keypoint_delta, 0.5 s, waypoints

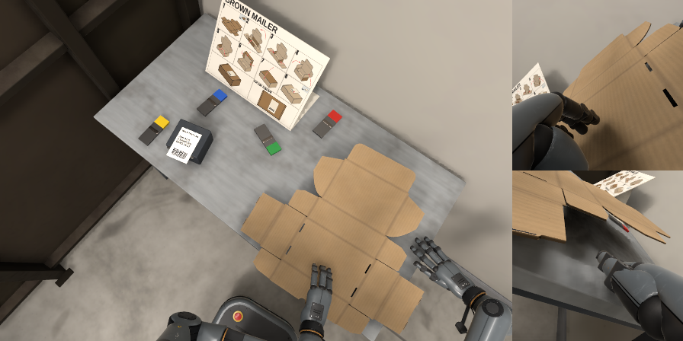R 573 1040 -3, -9 98 18, -45 -21 87, 27, tips 58 103 74, 33 140 100, 6 153 101, -22 144 97. L 206 996 -52, 11 91 39, -27 40 -87, 96, tips 17 11 121, 29 -106 123, 6 -107 125, -18 -107 121. Base. Camera 1827, 1 95 31, 100 -1 0

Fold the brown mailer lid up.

R470502547501502495497500503t500500500i500502497m500500500r500500500 L501503502500501502499498501t501497500i500500500m500500500 B500500500
